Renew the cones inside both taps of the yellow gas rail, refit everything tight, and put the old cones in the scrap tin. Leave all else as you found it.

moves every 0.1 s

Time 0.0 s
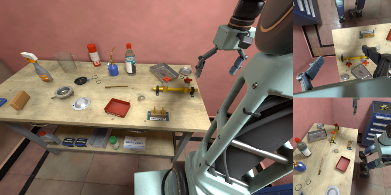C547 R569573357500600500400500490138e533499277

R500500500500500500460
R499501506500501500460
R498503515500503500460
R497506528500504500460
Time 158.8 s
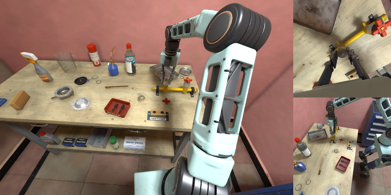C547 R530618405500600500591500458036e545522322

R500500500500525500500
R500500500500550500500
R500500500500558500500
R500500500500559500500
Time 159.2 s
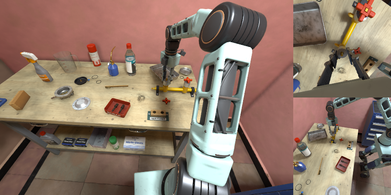C547 R530618405500600500561500421036e541521322

R500500500500559500500
R500500500500558500500
R500500500500559500500
R500500500500559500500
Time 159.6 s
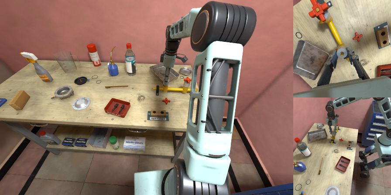C547 R530618405500600500465500406036e535520322

R500500500500558500500
R500500500499559500500
R500500500499559500500
R500500499500560500500
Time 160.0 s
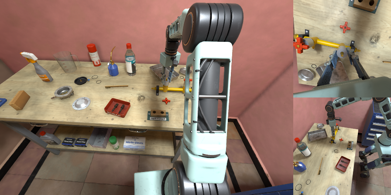C547 R530618405500600500405500468036e530519322

R500500499500559500500
R500500499499559500500
R500500499499559500500
R500500499500559500500
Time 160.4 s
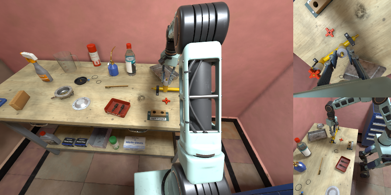C547 R530618405500600500416500554036e524520322

R499500500500559500500
R499500500499559500500
R499500500499559499500
R499500500499559499500
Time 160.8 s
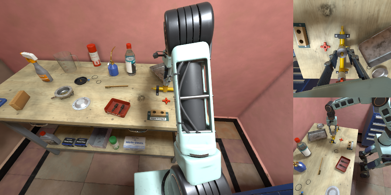C547 R530618405500600500490500599036e518521322

R499500500500559500500
R499500500500559500500
R499500500499559500500
R499500501499556500500
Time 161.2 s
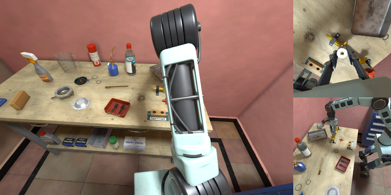C547 R530618405500600500572500570036e512522323

R499500501500535500500
R499500501500514500500
hold
hold
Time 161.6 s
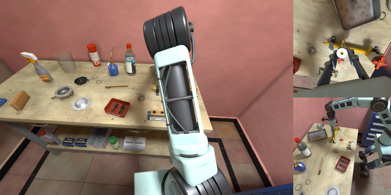C547 R530619405500600500591500542036e510523323

R500500500
hold
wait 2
R500500500500500500510
R500500500500500500509
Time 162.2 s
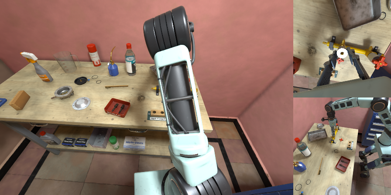C547 R530619405500600500591500542044e510523323

R500500500
hold
R500500500500499500500
R500500500500480500500
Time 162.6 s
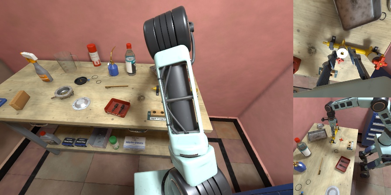C547 R530619405500600500589500546045e510523323

R500500501500456500500
R500500501500444500500
R500500500500441500500
R500500500500441500500
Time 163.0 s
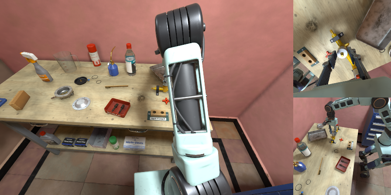C547 R530619405500600500524500597045e515522323

R500500500500441501500
R500500500500442501500
R500500500500441500500
R500500500500441500500
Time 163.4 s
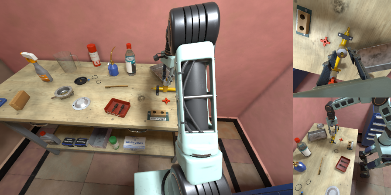C547 R529619405500600500440500580045e521520322

R500500500500441500500
R500500500500441500500
R500500500500441500500
R500500500500441501500
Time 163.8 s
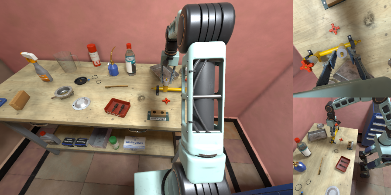C547 R530618405500600500400500503045e527519322

R500500500500441501500
R500500500500441500500
R500500500500441500500
R500500500500441500500
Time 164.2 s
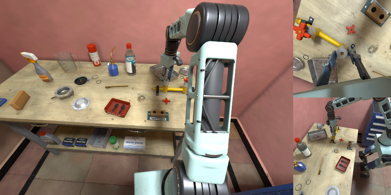C547 R530618405500600500436500423045e533520322

R500500500500442500500
R500500499500441500500
R500500500500442500500
R500500500500441500500
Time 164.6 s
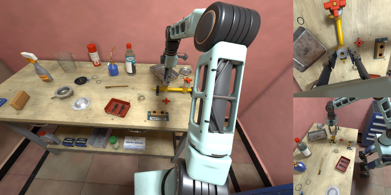C547 R530618405500600500508500400045e539520322

R499500500500440500500
R500500500500441500500
R500501500500443501460
R500501500499460501460
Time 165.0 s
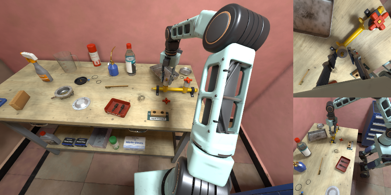C547 R530619405500600500587500450043e545522322

R500500500500483500460
R500499500500495500461
R500500500500499500500
hold
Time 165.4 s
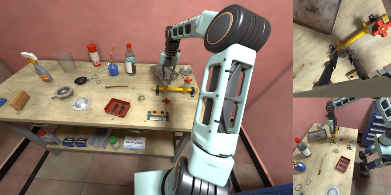C547 R530619405500600500591500458036e546522323

hold
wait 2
R499500500500525500500
R499500500500550500500
R499500500500558500500
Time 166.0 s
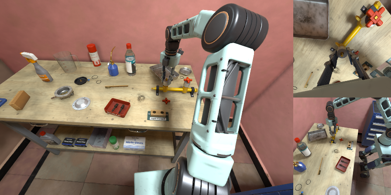C547 R530619405500600500569500428036e543521322

R500500500500558499500
R500500500500558499500
R500500500500559500500
R500500500500560500500
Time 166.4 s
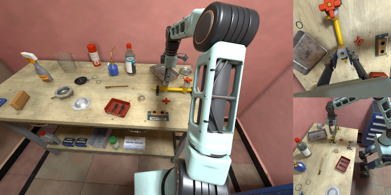C547 R530619405500600500487500401036e537520322

R499500500500559500500
R499500500499559500500
R500500500499559500500
R500500500500559500500
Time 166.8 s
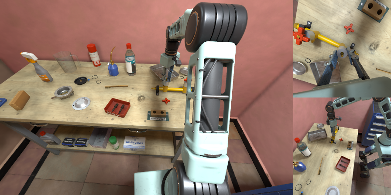C547 R530619405500600500421500439036e532519322

R500500500500560500500
R500500500499559500500
R500500500499558500500
R500500500500558499500
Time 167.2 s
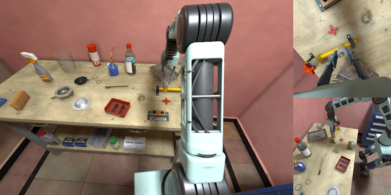C547 R530619405500600500406500535036e526520322

R500500500500558499500
R500500500500559500500
R500500500500559500500
R499500500500559499500
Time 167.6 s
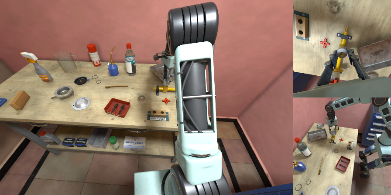C547 R530619405499600500468500595035e520520322

R499500500500559499500
R500500500500559500500
R500500500500559500500
R500500500499558500500
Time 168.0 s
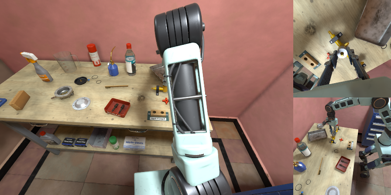C547 R530619405500600500555500584035e514522323

R500500500499555500510
R500500500499536500500
R500500500499514500500
R500500500500504500500
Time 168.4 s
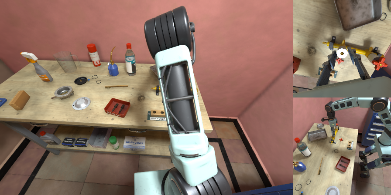C547 R530619405500600500590500543046e510523323

R500500500
hold
hold
R500500500500475500500
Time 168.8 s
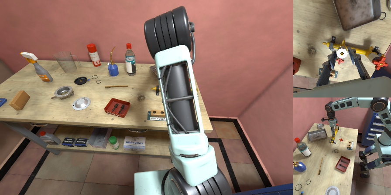C547 R530619405500600500589500546046e510523323

R500500500500450500500
R501500500500441500500
R500500500500441500500
R500500500500441500500
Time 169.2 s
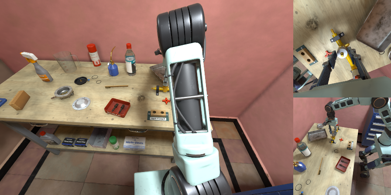C547 R530619405500600500531500595046e516521323

R500500500500441500500
R500500500500441500500
R500500500500441500500
R500500500500441501500
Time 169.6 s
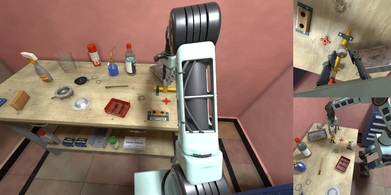C547 R530619405500600500436500577046e522520322

R500500500500441501500
R500500500500442500500
R500500500500442500500
R500500500500441500500
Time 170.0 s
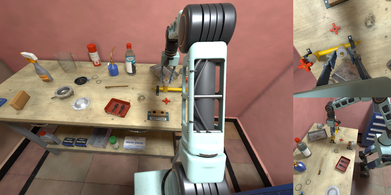C547 R530619405500600500400500499046e528520322

R501500500500441500500
R500500499500441500500
R500500500500441500500
R500500500500441500500
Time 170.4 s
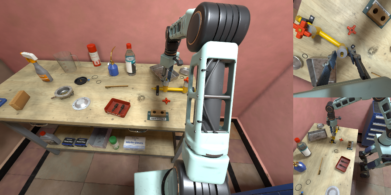C547 R530619405500600500431500428046e533520322

R500500500499442500500
R500500500500441500500
R500500500500440501500
R500500500500441500500
